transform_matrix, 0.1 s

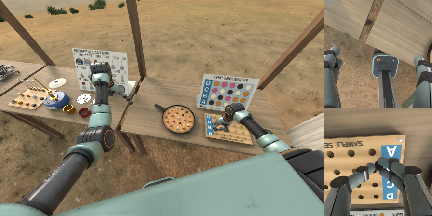R 379 -495 77, 0 0 -100, 41 91 0, 5, tips 0 -14 145, 12 8 146, -12 9 147. L 628 150 268, 0 0 -100, 0 -100 0, 126, tips 0 75 145, 12 -74 147, -12 -74 147. Base. Camera 126 -20 793, 59 -14 -79, -23 -97 0
right matrix: -0.913 0.407 -0.002 0.379 0.407 0.913 0.000 -0.495 0.002 -0.001 -1.000 0.077; gripper: 0.005; thumb: 0.000 -0.014 0.145; index: 0.012 0.008 0.146; middle: -0.012 0.009 0.147
left matrix: 1.000 0.001 -0.002 0.628 0.001 -1.000 0.001 0.150 -0.002 -0.001 -1.000 0.268; gripper: 0.126; thumb: 0.000 0.075 0.145; index: 0.012 -0.074 0.147; middle: -0.012 -0.074 0.147
base: 0.000 0.000 0.000

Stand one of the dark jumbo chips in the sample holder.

right matrix: -0.914 0.407 -0.004 0.365 0.407 0.914 0.001 -0.506 0.004 0.000 -1.000 0.074; gripper: 0.000; thumb: 0.000 -0.004 0.142; index: 0.012 0.001 0.143; middle: -0.012 0.001 0.143
left matrix: 1.000 0.001 -0.002 0.628 0.001 -1.000 0.002 0.150 -0.002 -0.002 -1.000 0.267
